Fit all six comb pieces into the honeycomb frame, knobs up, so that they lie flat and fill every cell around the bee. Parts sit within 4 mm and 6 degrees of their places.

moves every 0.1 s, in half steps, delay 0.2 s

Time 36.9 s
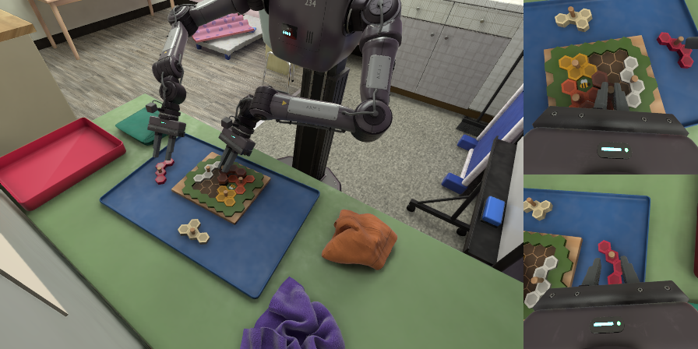C546 R416663423479575438405500532036e426595542 L468664411454578457432500573011e571610405

hold
R503498500 L504498499
R504498499
L504498499
hold
R503498500
hold
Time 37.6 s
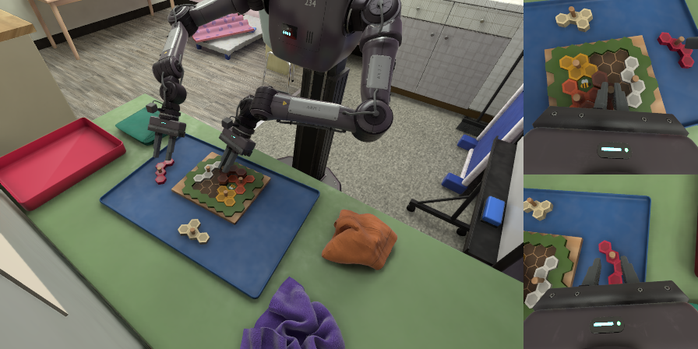C546 R416663423479575438405500532036e426595542 L468664411454578457432500573011e572610405

L501498502500498500500
L503498500502496499500
L503502500
L503506500499498498500
L503508500
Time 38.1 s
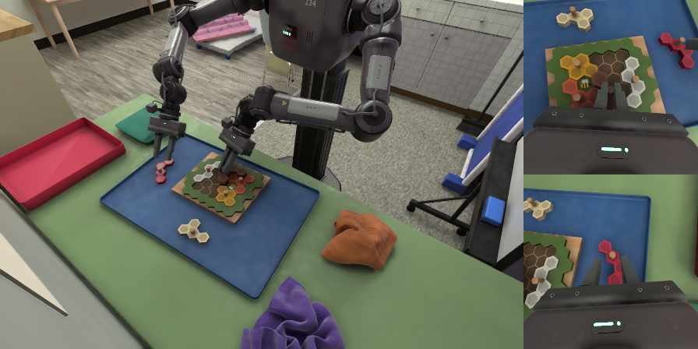C546 R416663423479575438405500532036e426595542 L468664411455578457431500572011e571610405

L503508500
L503510500
L503510500
L503510500
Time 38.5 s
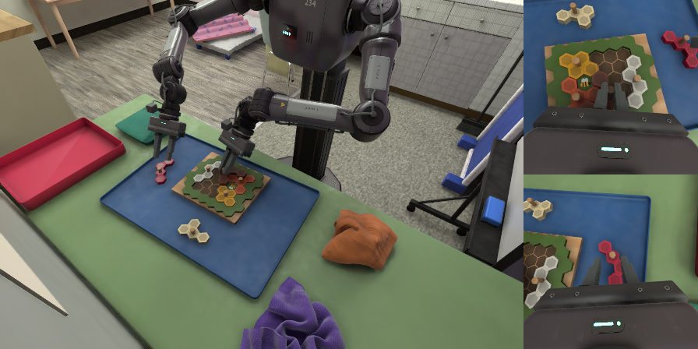C546 R416663423479575438405500532036e426595542 L468666411456578456430501572011e571611405

L503508500
L503504500
hold
hold
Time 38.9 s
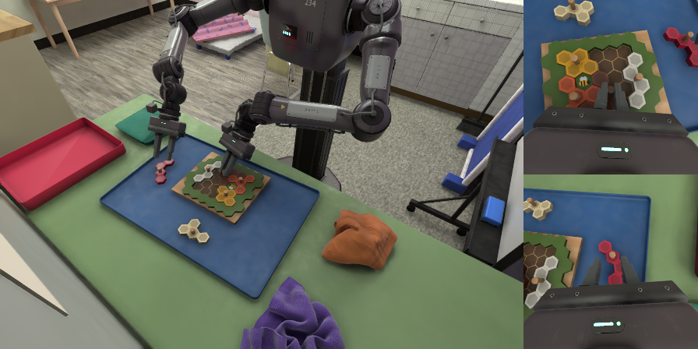C546 R416663423479575438405500532036e426595542 L468668411456578456430501572011e571610405

R500504497 L503502500500500500512
R498510491
R494520484
R491528476500498500500
